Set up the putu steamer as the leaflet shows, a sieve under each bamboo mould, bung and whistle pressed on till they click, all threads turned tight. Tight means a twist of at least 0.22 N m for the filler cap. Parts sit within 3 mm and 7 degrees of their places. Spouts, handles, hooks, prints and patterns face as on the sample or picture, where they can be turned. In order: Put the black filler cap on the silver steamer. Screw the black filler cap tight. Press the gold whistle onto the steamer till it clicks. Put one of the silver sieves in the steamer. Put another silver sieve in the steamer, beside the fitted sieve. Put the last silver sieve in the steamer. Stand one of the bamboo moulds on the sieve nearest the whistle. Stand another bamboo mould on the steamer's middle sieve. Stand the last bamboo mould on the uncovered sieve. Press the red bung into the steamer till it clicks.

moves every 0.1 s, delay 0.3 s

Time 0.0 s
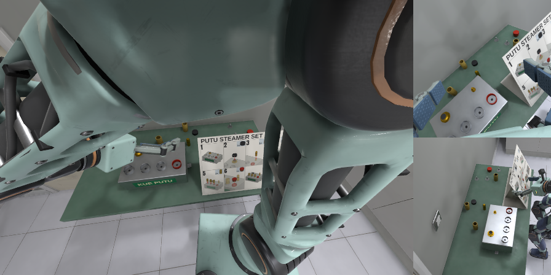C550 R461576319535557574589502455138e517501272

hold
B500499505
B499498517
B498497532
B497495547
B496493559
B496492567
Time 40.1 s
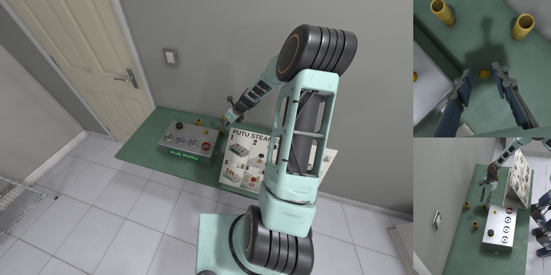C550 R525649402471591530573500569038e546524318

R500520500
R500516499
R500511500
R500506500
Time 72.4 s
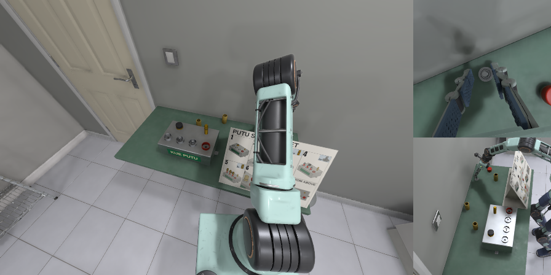C550 R604656410518590540591501458036e541541333

R501517500500500500489
R500519500
R500515500
R500507500
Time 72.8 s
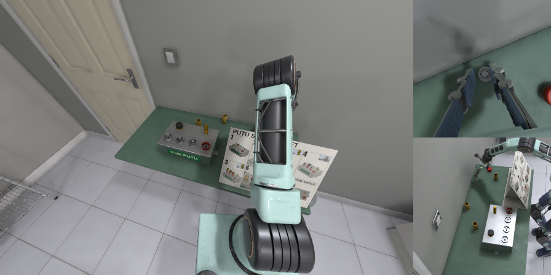C550 R604659411518590540591501458027e542542334

hold
hold
R500500500500500500476
hold
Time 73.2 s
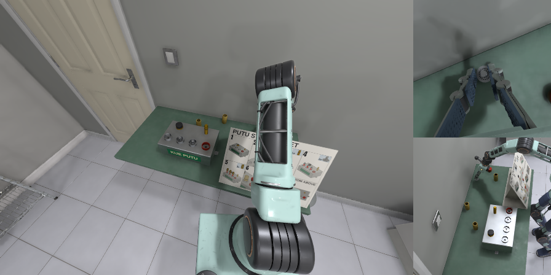C550 R604664410518590540591501458024e544545335

hold
hold
hold
hold
hold
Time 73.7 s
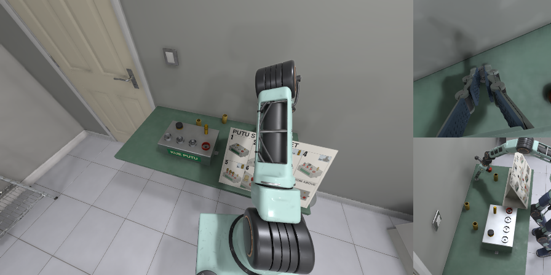C550 R604664410518590540591501458011e544545335

hold
R490486500500498500500
R477473501500496500500
R464469502500493500500
R455475502499491500500
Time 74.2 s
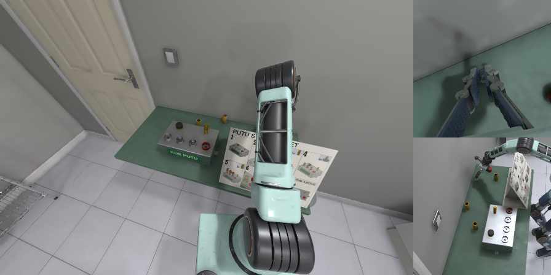C550 R604664410518590540591501458010e544545335

R451478503499491500500
R448478503500491500500
R449480503500490500500
R448480503500490501500
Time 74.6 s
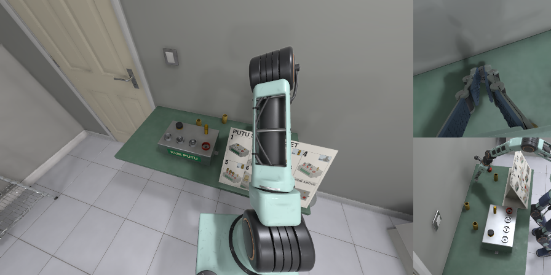C550 R590653411514590542594501467010e535535330

R449480503499490501500
R449480503499490500500
R449480503500490500500
R449480503500491500500
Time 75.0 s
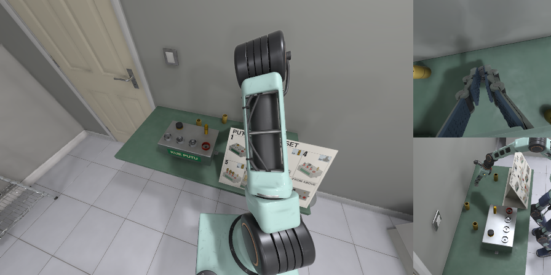C550 R567644412508590543598501481010e525527323

R449480502500491500500
R448481503500490500500
R448483500500490501500
R448485497500490501500
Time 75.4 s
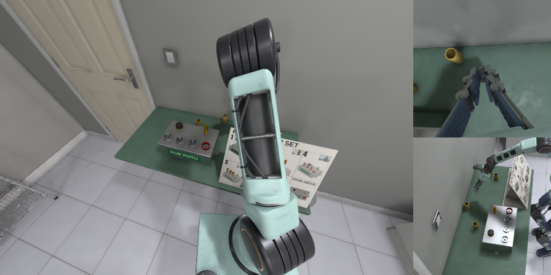C550 R545635413502590544600500495010e515523316

R448488492500490500500
R447492488500490500500
R448497482500490500500
R449501478500490501500
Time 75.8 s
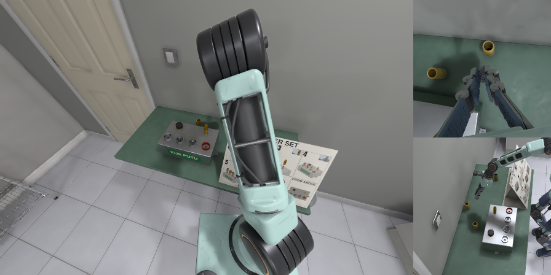C550 R522627413495590543599500510010e507519309

R451503476500490501500
R452505475499490500500
R451505474499490500500
R451505473499490500500
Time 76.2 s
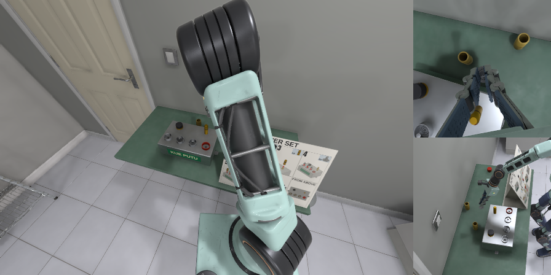C550 R499625406489590543597500525010e502516301

R451505474500490501500
R452505475500490501500
R452506474500490500500
R451506474500490500500
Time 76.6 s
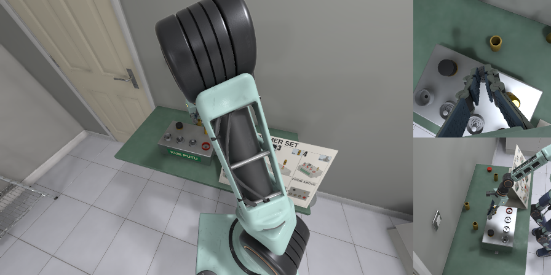C550 R478627394483590540592500539010e498514295

R454507475499491500500
R458508478499492501500
R471509484500494501500
R483509490500496500500
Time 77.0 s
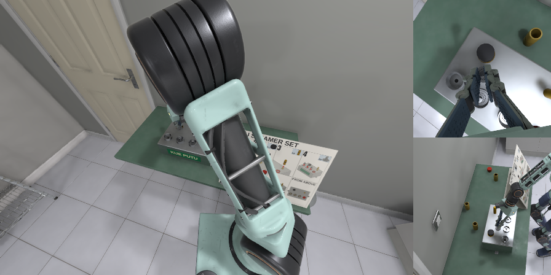C550 R457630383477590537585500552010e493514289

R493506495
hold
hold
hold
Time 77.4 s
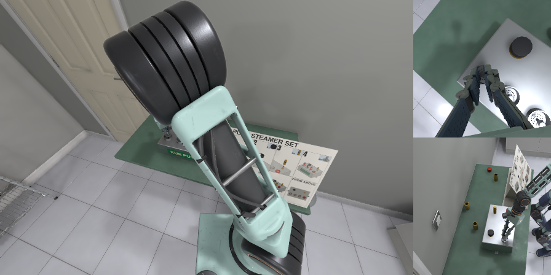C550 R444633376474590534580501560010e488516288

hold
R500502501
R500504501
R500505500
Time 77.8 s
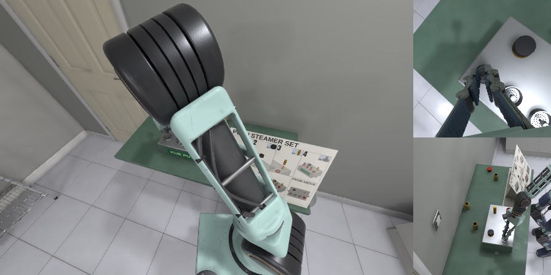C550 R443634375473590534580501560010e488516288

R500505499
R500505500
R500506500
R500506500
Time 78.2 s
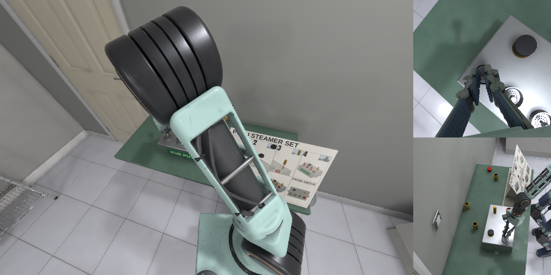C550 R443635375474590534580501560010e488517289

R500505500
R500505500
R500505500
hold
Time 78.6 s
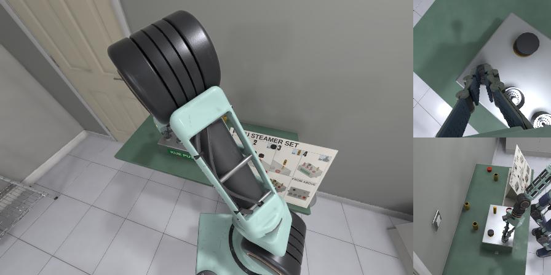C550 R443638375474590534580501560010e488518290

hold
R500500500
hold
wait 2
R500500500500500500513
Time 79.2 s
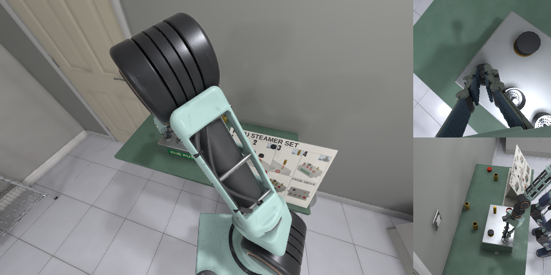C550 R443639375473590534580501560010e488518291

hold
hold
hold
R504496502
R516486504
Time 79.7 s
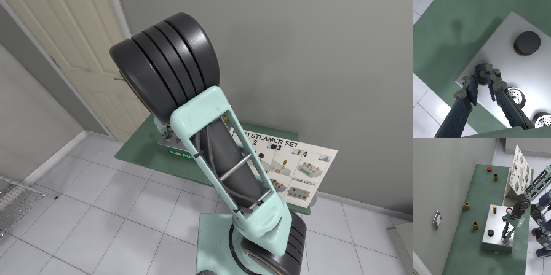C550 R443639375473590534580501560022e488518291

R530479507500500500505
R543480510
R550485513499500500507
R552487514
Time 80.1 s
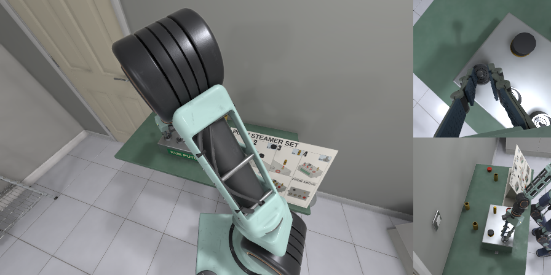C550 R446636376474590534580501560024e490516290

R553489513499500499503
R552489513
R552489514500500499503
R553489514
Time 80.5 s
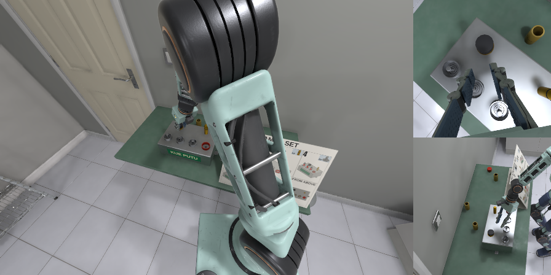C550 R467629382473590534580501560032e502511291

R553489513500501500504
R553489513499501500500
R553490512499500499503
R553493510
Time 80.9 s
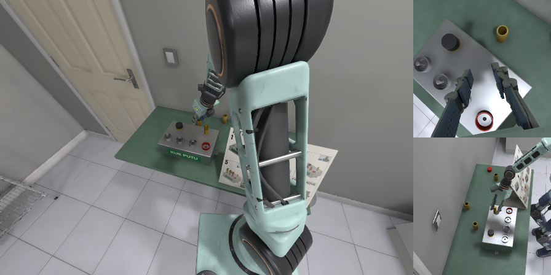C550 R489624387474590534580501560039e512508293

R554497506500500499503
R555501502
R554506496
R552512491
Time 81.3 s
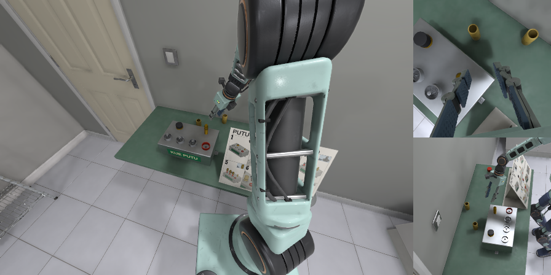C550 R513620393474591533580501560046e520508296

R551516487499501500504
R550519484
R550520483500500499500
R549520482500500499500
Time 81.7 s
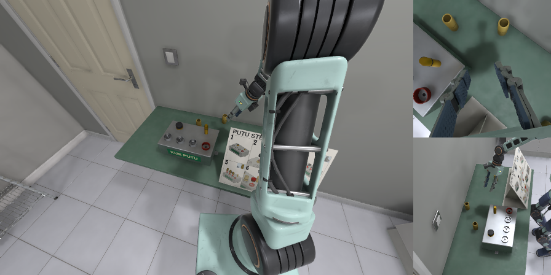C550 R536622391474591533580500560049e528509300

R549520482499500499504
R549519483e520511514
R549520483
R548520483
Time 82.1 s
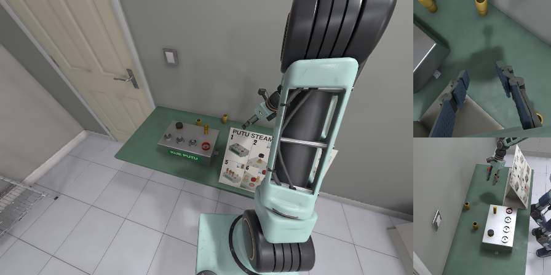C550 R558630384475591533580501560053e537512305

R548520483500500499504
R545520484
R538519486
R527516491
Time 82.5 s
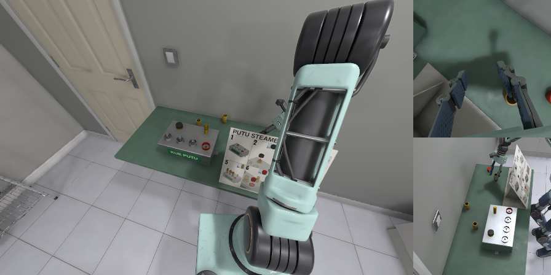C550 R580639377475591532580501560057e548517310

R515511495
R505506498
hold
R500500500
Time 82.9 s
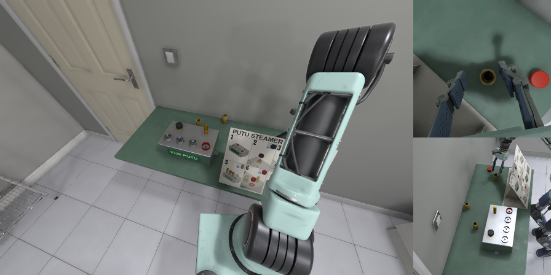C550 R596647371475591533580500560061e558524314

hold
R500503500500500500496
R500512500
R500520500500500500492
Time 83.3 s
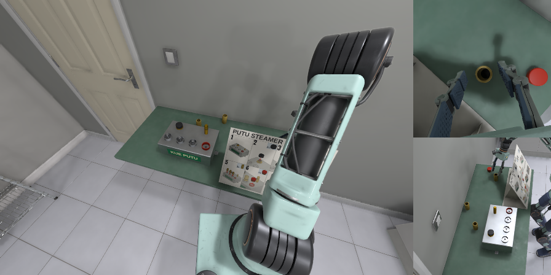C550 R597649371476591533580500560061e560525315

R500522500
R500519500
R500514500
R500510500
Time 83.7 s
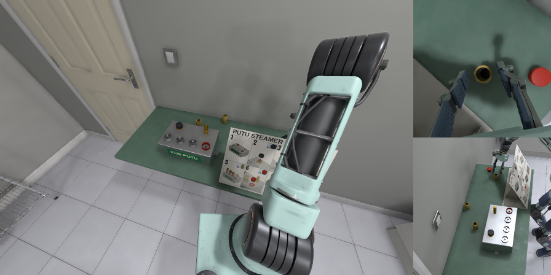C550 R597653371475591533580500560052e561527316

hold
R500501500500500500497
R500500500500500500478
hold
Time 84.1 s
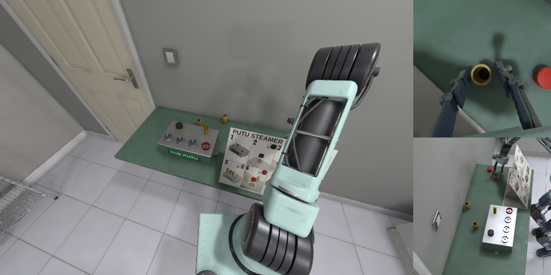C550 R597660371475591533580500560051e564530319

hold
hold
hold
R500499500500500500492
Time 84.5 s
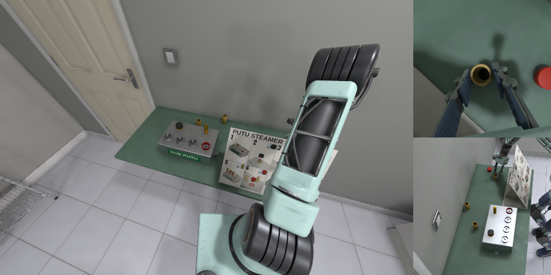C550 R597660371475591533580500560035e564531319

hold
hold
hold
R494485501
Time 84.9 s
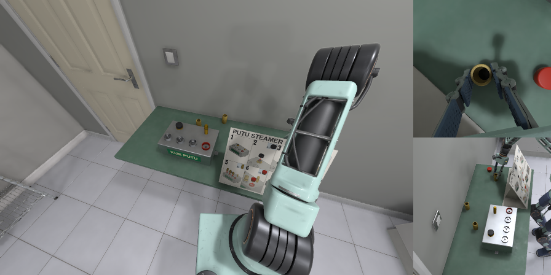C550 R597660371476591533580500560035e564531319

R486470503
R473465505
R464468507
R459470508
